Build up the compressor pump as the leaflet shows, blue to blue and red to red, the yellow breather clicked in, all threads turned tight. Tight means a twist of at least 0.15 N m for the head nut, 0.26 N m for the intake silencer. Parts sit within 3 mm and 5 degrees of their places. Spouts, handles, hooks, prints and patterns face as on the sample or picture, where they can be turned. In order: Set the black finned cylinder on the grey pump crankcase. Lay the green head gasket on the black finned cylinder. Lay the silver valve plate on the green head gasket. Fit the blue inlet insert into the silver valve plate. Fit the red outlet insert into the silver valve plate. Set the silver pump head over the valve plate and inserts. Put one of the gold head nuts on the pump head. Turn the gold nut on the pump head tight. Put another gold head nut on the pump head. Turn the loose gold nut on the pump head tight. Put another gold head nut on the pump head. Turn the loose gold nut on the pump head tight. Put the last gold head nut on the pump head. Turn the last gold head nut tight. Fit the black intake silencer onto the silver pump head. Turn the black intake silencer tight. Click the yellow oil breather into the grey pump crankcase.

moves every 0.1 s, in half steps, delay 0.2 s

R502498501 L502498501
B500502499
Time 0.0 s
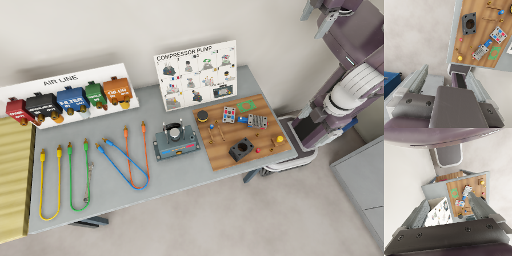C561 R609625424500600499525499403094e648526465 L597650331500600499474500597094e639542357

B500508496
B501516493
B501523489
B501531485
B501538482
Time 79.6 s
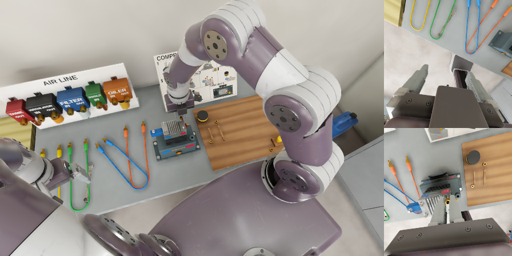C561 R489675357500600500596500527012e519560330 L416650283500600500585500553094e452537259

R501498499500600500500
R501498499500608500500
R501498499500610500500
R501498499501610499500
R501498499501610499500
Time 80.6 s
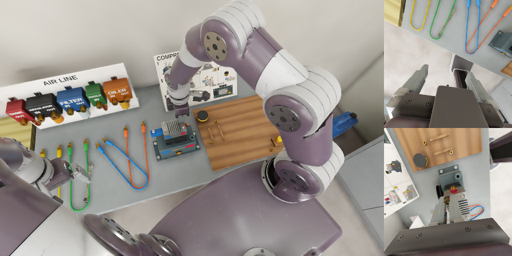C561 R490676357500600500510500401012e519560331 L416650283500600500585500553094e452537259

R500498500501610501500
R500498500503612500500
R500498500503612500500
R501498501503610500500
R501498501503610500500
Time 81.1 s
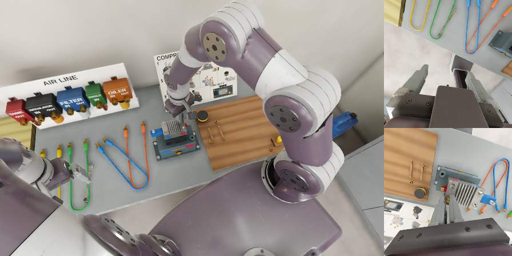C561 R490676356500600500419500442012e518560330 L416650283500600500585500553094e451537259

R501498501503612500500
R501498501503610500500
R501498501503610500500
R501498501503610500500
R501498501503610500500
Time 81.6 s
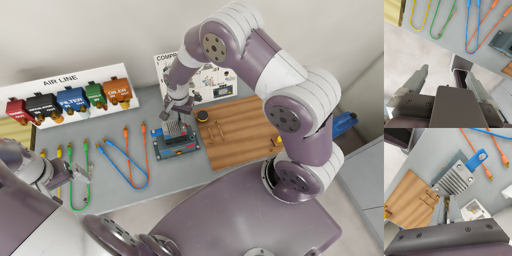C561 R489676356500600500409500541012e518561330 L416650283500600500585500553094e451537259

R501498501503612500500
R501498501503610500500
R501498501503604500500
R503498500501592499500
R503498500501556499500
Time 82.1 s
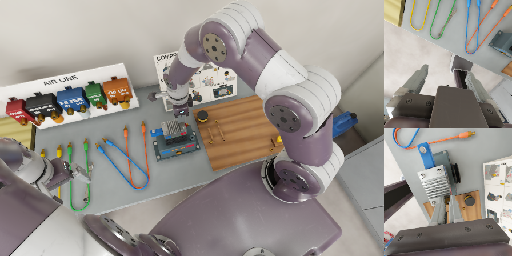C561 R489676357500600499489501599012e518561330 L416650283500600500585500553094e452537259

R503498500501520499500
hold
hold
R503498500501500499510
R503498500501500499508
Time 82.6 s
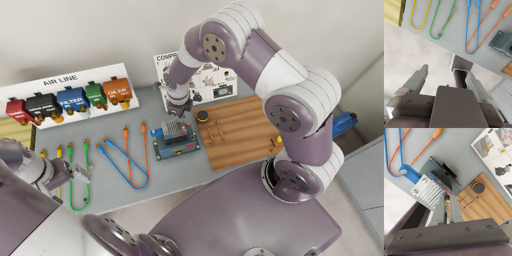C561 R489676357500600499533501594012e518561331 L416650283500600500585500553094e452537259

hold
hold
R501500499500494500500
R501500499500464500500
R504498499500432500500
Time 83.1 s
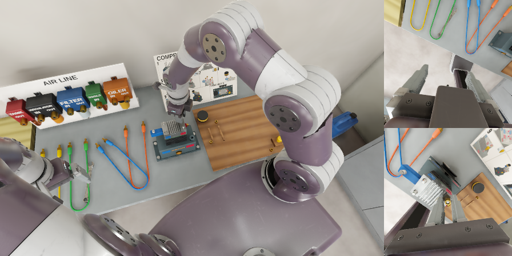C561 R489676357501600500532500595020e518561330 L416650283500600500585500553094e452537259

R504498499499408501500
R501498499499394501500
R501498499500390500500
R503498497500390500500
R504498499500390500500
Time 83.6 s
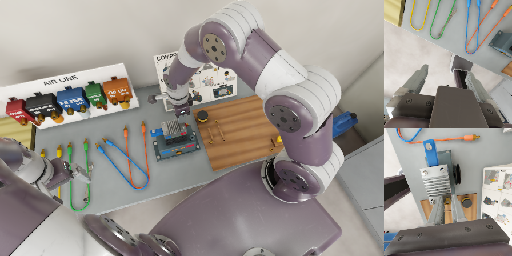C561 R489676357500600500458500591020e518561330 L416650283500600500585500553094e452537259

R503498500499390501500
R503498500497390500500
R503500500499390499500
R501500499500390500500
R503498497500388500500
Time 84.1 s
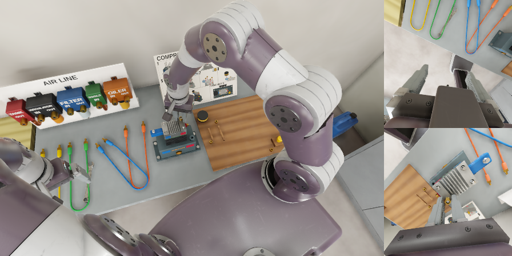C561 R489676357500600500401500510020e518561330 L416650283500600500585500553094e452537259

R504498499500388500500
R503498500500388500500
R503498500500390500500
R503498500500390500500
R503498500499390499500
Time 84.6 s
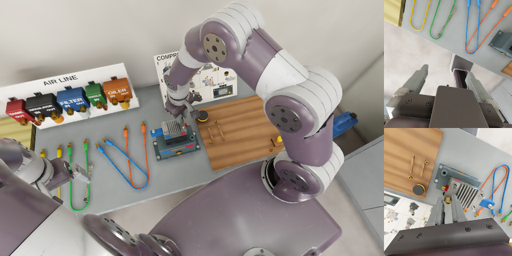C561 R489676357500600501442500419020e518561330 L416650283500600500585500553094e452537259

R501498499499388499500
R501500499499388501500
R503500500499390501500
R503498500500390500500
R501498499500388500500
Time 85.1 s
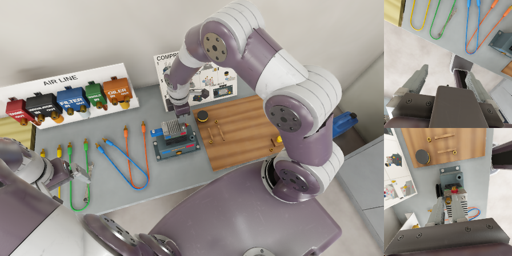C561 R490676357499600500541500409020e519561330 L416650283500600500585500553094e452537259

R501498499500390500500
R501498499500392500500
R501498499500400500500
R503498500500416500500
R503498500499450501500
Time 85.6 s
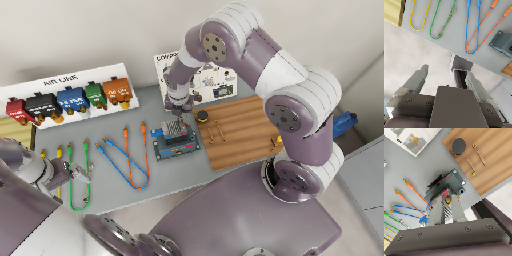C561 R489676357500600500599500488020e518561330 L416650283500600500585500553094e452537259

hold
R501498499500498500500
R501498499500500500480
hold
hold
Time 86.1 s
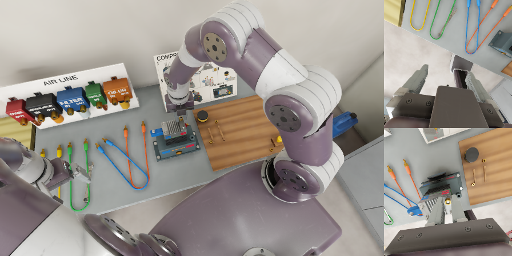C561 R489676357500600499598500519020e518561331 L416650283500600500585500553094e452537259

hold
R503500500500506500500
R503500500501536501500
R503500500501570501500
R503500500501592499500
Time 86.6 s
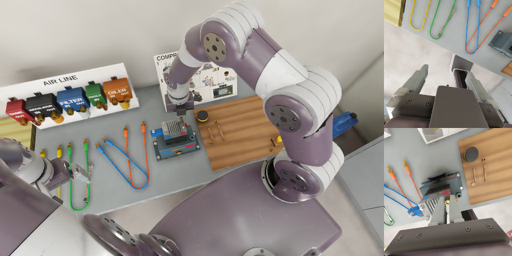C561 R489676357500600499599500514012e518561331 L416650283500600500585500553094e452537259

R501500499501604499500
R501500499503610500500
R501500499503612500500
R501500499500612500500
R501500499500610500500
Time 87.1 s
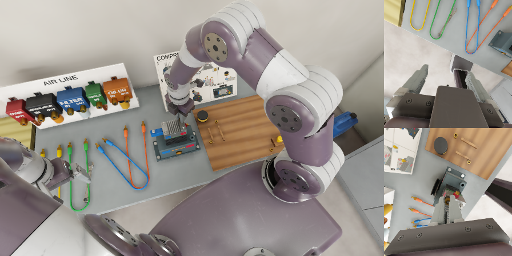C561 R490676357500600500571500429012e519561330 L416650283500600500585500553094e452537259

R500500500501610501500
R500500500501612501500
R500500500501610499500
R500500500501610499500
R500500500503612500500
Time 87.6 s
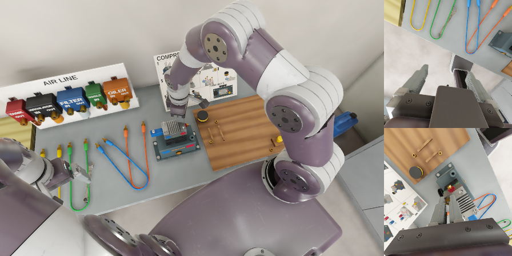C561 R490676356500600500475500403012e519561330 L416650283500600500585500553094e451537259

R500500500503610500500
R501500501503610500500
R501500501503612500500
R501500501503610500500
R501500501503610500500
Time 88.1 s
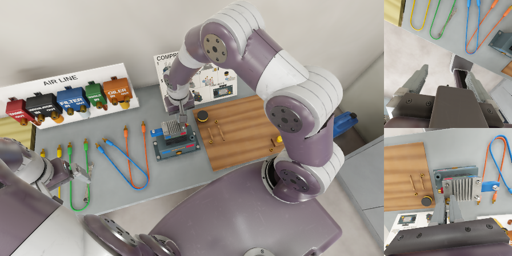C561 R490676356500600500404500473012e518561330 L416650283500600500585500553094e451537260

R501500501503610500500
R501500501503612500500
R501500501503612500500
R501500501501612499500
R501500501501610499500
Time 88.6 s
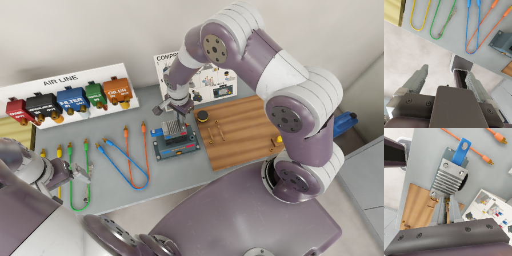C561 R489676356500600499429500570012e518561330 L416650283500600500585500553094e451537260

R501500501503608500500
R501500501501600499500
R503500500501584499500
R503500500501550499500
R503500500501518499500
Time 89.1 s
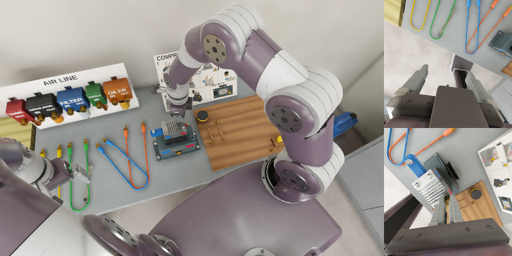C561 R489676357500600499519501598012e518561330 L416650283500600500585500553094e451537260

hold
hold
R503500500500500500510
R503500500500500500508
hold
hold
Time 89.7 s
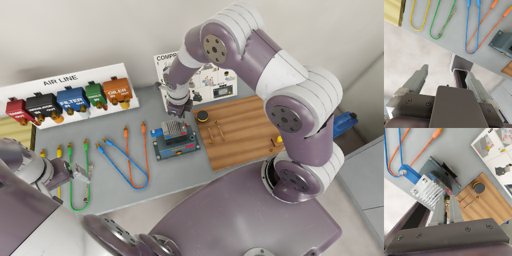C561 R489676357500600499533501594014e518561331 L416650283500600500585500553094e452537259

R501498499503494500500
R501498499501464501500
R503498497500430500500
R504498499500408500500
R503498500499394499500
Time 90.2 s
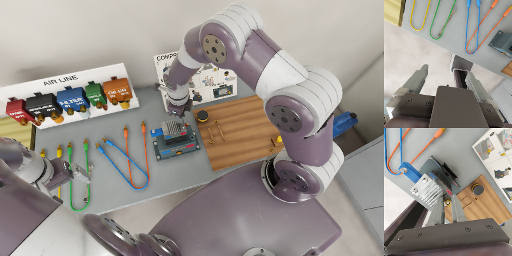C561 R489676357500600500522500598020e518561330 L416650283500600500585500553094e452537259

R503498500499390499500
R503500497499390501500
R503500497499390501500
R503498500500390500500
R503498500500390500500
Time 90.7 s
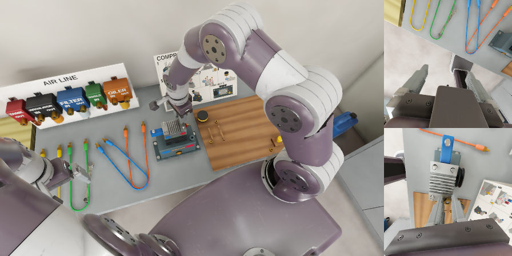C561 R489677357500600500432500574020e518561330 L416650283500600500585500553094e452537259

R501498499500388500500
R501498499500388500500
R503498500499390499500
R504498499499390499500
R504500499499390501500
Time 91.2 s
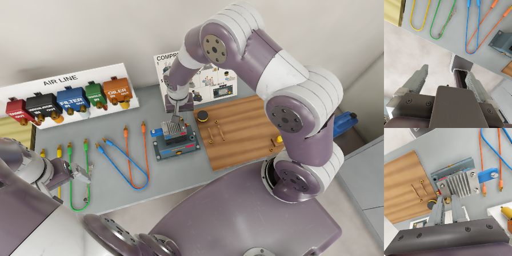C561 R489676357500600501402500479020e518561330 L416650283500600500585500553094e452537259

R503500500499390501500
R503498500500388500500
R501498499500390500500
R501498499500390500500
R503498500500390500500
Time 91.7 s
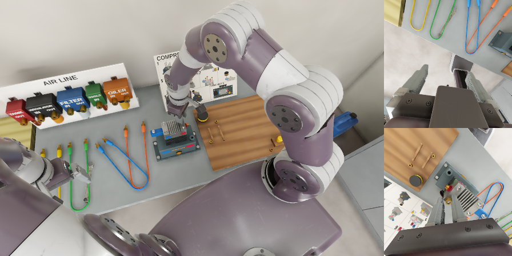C561 R490676357500600500470500405020e519561330 L416650283500600500585500553094e452537259

R503498500500388500500
R501498499500388500500
R500498500500390500500
R500498500500390500500
R503500500500390500500
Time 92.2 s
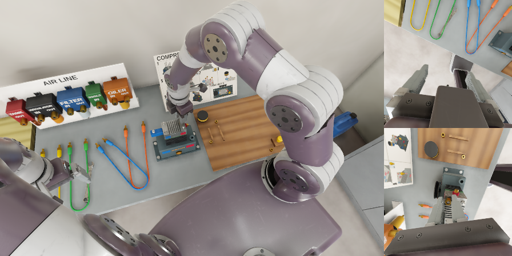C561 R490676357500600500567500426020e519561330 L416650283500600500585500553094e452537259

R504500499500400500500
R503498497500416500500
R501498499500450500500
hold
R503498500500498500500
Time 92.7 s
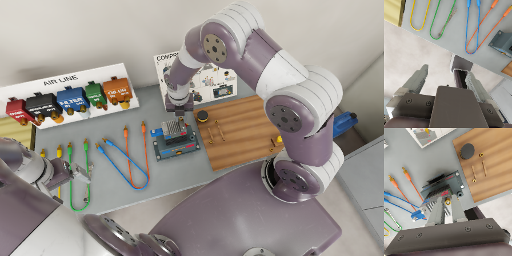C561 R489676357500600500599500511020e519561330 L416650283500600500585500553094e452537259

R503498500499500501480
hold
hold
hold
R501498499500506500500
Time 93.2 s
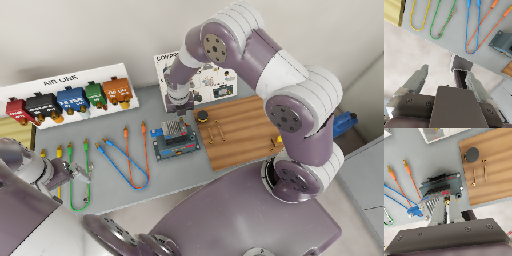C561 R489676357500600500598500519012e519561331 L416650283500600500585500553094e452537259

R501498499500536500500
R501498499500570500500
R501498499500592500500
R501498499500604500500
R501498499501610499500
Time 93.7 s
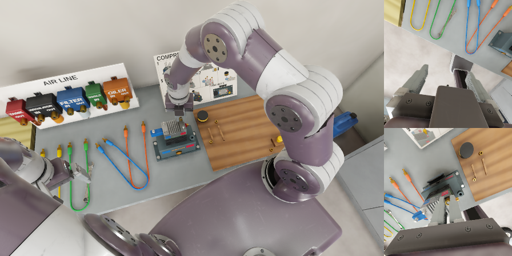C561 R489676357500600499600500492012e519561331 L416650283500600500585500553094e452537259

R501498499501612499500
R501498499501610499500
R501500499503610500500
R500500500503610500500
R500500500500610500500
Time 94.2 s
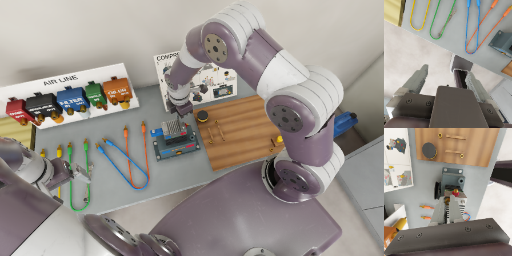C561 R490677357500600500546500411012e519561330 L416649283500600500585500553094e452537259

R500500500501612501500e494496506 Le501500499
R500500500501612501500
R499500501501610501500
R499500501503610500500
R499500501503610500500
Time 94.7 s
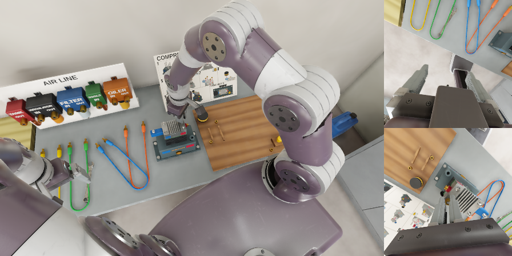C561 R490677356500600500446500416012e518561331 L416650283500600500585500553094e452537259

R500500503503612500500
R500500503503610500500
R500500503503612500500
R500500503503612500500
R503500503503610500500
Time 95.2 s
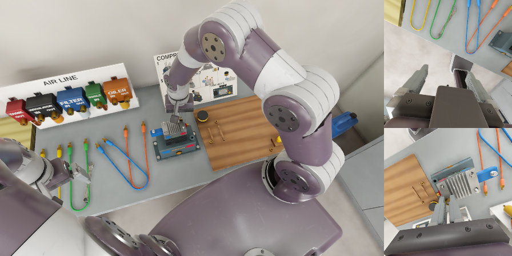C561 R489677356500600499400500504012e518561331 L416650283500600500585500553094e452537259

R503500503503610500500
R503500503501610499500
R503500503501610499500
R503500503501610499500
R504500501501600499500
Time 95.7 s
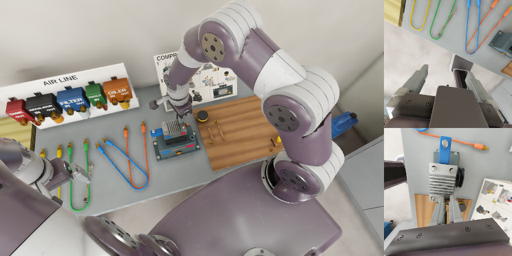C561 R489677356500600499453501588012e518561331 L415650283500600500585500553094e452537259

R504500501501584499500
R503500500501550499500
R503500500501518499500
hold
hold
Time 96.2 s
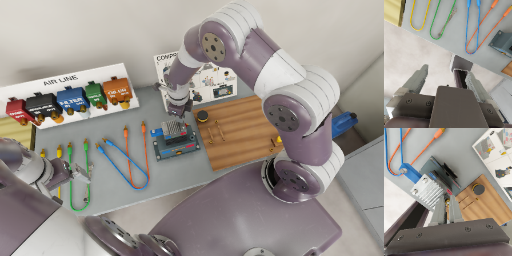C561 R489677357500600499532501595012e518561331 L416650283500600500585500553094e452537259

R503498500501500499510
R503498500500500500508
hold
hold
R504500499501494499500
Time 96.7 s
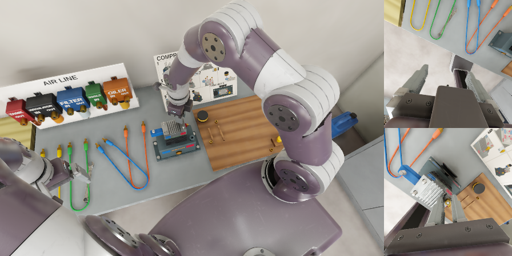C561 R489677357500600499533501594020e518561331 L416650283500600500585500553094e452537259

R503500497501464499500
R501498499500430500500
R501498499499406499500
R503498500499396499500
R504498499499390501500
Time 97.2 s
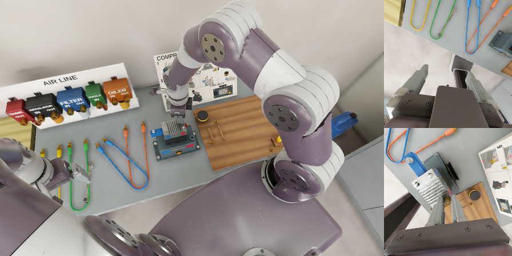C561 R489677357500600500498500600020e518561331 L416650283500600500585500553094e452537259

R504498499499390501500
R503500497500390500500
R501500499500390500500
R501498499499388499500
R503498500499388499500
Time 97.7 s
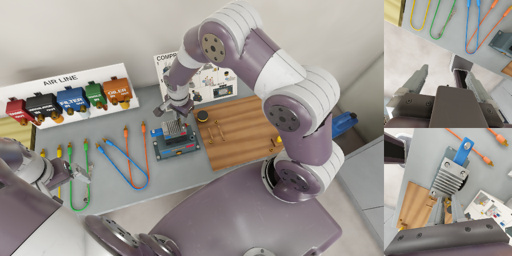C561 R489677357500600501413500550020e518561331 L416650283500600500585500553094e452537259

R503498500499390501500
R504498499499390501500
R504498499500390500500
R503498500500390500500
R501498499500390500500
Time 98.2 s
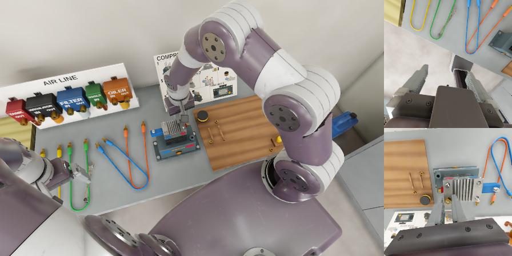C561 R490677357500600500414500449020e518561331 L416650283500600500585500553094e452537259

R501500499500390500500
R503500500499388499500
R503498500499388499500
R503498500500388500500
R501498499500390500500
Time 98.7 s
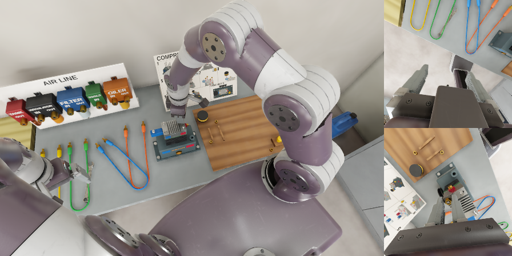C561 R490677357500600500500500400020e518561331 L416650283500600500585500553094e452537259

R501498499500390500500
R503498500499388501500
R503498500499390501500
R501500499500392500500
R501500499500400500500
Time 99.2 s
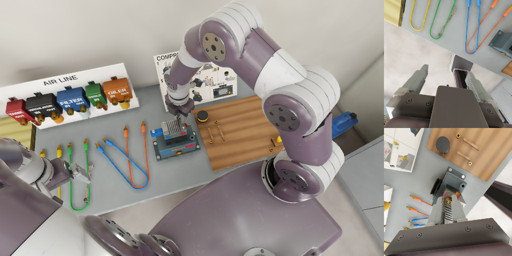C561 R490677357500600499587500451020e518561331 L416650283500600500585500553094e452537259

R501498499500416500500
R501498499500450500500
hold
R503498500
R503498500500500500480
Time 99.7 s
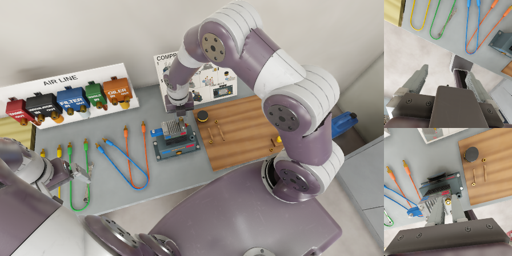C561 R489677357500600500598500519020e518561331 L416650283500600500585500553094e452537259

hold
hold
hold
R501498499501506501500
R501498499501536501500
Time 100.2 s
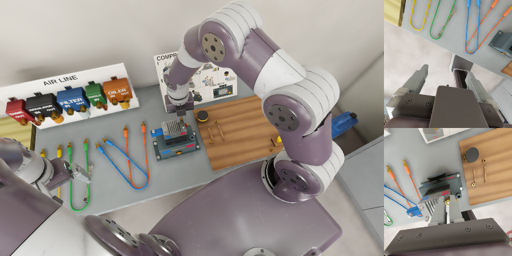C561 R489677357500600500598500519012e518561331 L416650283500600500585500553094e452537259

R503498500500570500500
R501498499500594500500
R501498499501604501500
R501498499501610501500
R501498499501612501500
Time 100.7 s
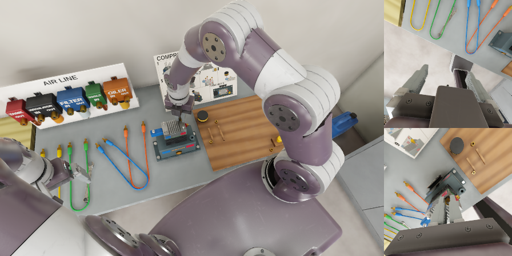C561 R490677357500600499593500464012e518561331 L416650283500600500585500553094e452537259

R501498499500610500500
R501498499501610499500
R500498500501612499500
R500498500501612501500
R500498500501610501500
